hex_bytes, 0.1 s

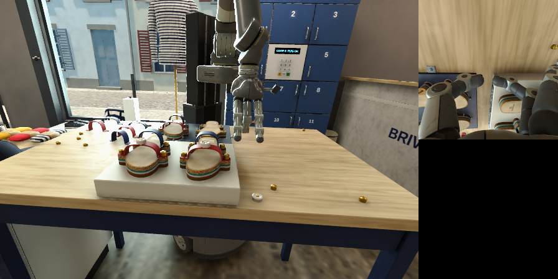R 120 200 611, 0 100 -8, -6 -8 -100, 16, tips 0 -21 158, 30 122 159, 0 18 160, -30 125 157. Base. Camera 284, 1 36 93, 100 -3 0

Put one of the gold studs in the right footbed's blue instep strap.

8729118327EB7FF80DE51800800800800800800800800800800800800800800800
